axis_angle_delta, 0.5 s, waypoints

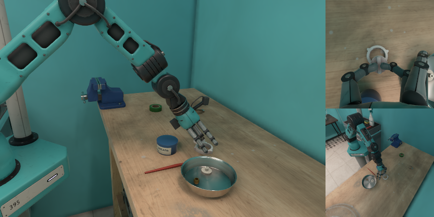R 495 411 53, 46 31 -83, 66 -75 8, 4, tips 0 -11 108, 19 80 114, 0 7 109, -19 75 116. Camera 654 -275 432, -37 85 -37, 91 41 3

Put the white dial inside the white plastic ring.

position: -0.1 0.2 -0.2; rotation: -0.59 0.62 0.51 0.2; gripper: 0.0; thumb: 0.0 0.1 0.0; index: 0.0 0.0 0.0; middle: 0.0 -0.4 -0.2; ring: 0.0 0.0 0.0
